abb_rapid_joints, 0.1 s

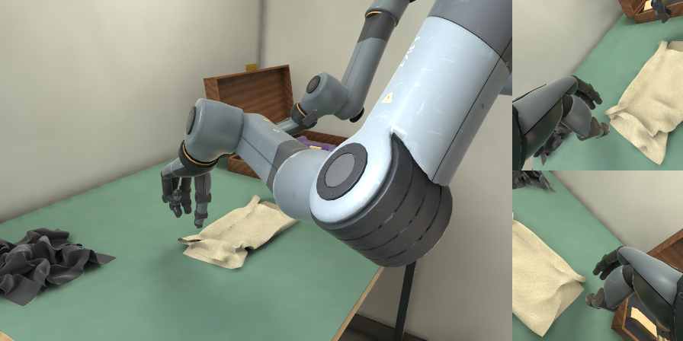R joints 80 54 -127 112 6 -45 122, 510 -121 868, 1 0 -100, 99 14 0, 40, tips 17 18 123, 26 75 125, 6 75 125, -13 40 67. L joints 7 42 -38 110 21 -53 27, 520 170 865, 0 -1 -100, -93 36 0, 40, tips 17 -19 124, 26 -75 124, 6 -75 124, -13 -40 67. Torso joints 761. Base. Camera 42 745 1224, 48 -81 -34, -85 -52 4
T_ROB_R: MoveAbsJ [79.6,54.5,-126.9,111.8,6.4,-44.6,121.7], vmax, fine, tool0;
T_ROB_R: g_MoveTo 40.3;
T_ROB_R: Set_thumb [17.0,18.4,123.3];
T_ROB_R: Set_index [26.1,74.9,124.6];
T_ROB_R: Set_middle [5.6,75.4,124.8];
T_ROB_R: Set_ring [-13.1,40.3,66.8];
T_ROB_L: MoveAbsJ [6.6,41.6,-37.5,110.0,20.6,-53.4,27.5], vmax, fine, tool0;
T_ROB_L: g_MoveTo 40.0;
T_ROB_L: Set_thumb [16.9,-18.6,123.6];
T_ROB_L: Set_index [26.1,-75.3,124.4];
T_ROB_L: Set_middle [5.6,-74.9,124.3];
T_ROB_L: Set_ring [-13.1,-40.2,66.5];
Set_torso [761.3];
Set_base [0.0,0.0,0.0];

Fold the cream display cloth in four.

T_ROB_R: MoveAbsJ [79.5,54.3,-126.8,111.7,6.6,-44.8,121.8], vmax, fine, tool0;
T_ROB_R: g_MoveTo 30.8;
T_ROB_R: Set_thumb [17.0,23.4,123.3];
T_ROB_R: Set_index [26.1,69.9,124.7];
T_ROB_R: Set_middle [5.6,69.3,124.8];
T_ROB_R: Set_ring [-13.3,39.8,67.1];
T_ROB_L: MoveAbsJ [6.5,41.1,-37.4,109.8,19.9,-53.8,28.1], vmax, fine, tool0;
T_ROB_L: g_MoveTo 37.4;
T_ROB_L: Set_thumb [16.9,-22.6,123.1];
T_ROB_L: Set_index [26.3,-73.8,124.4];
T_ROB_L: Set_middle [5.6,-73.4,124.3];
T_ROB_L: Set_ring [-13.3,-40.2,66.7];
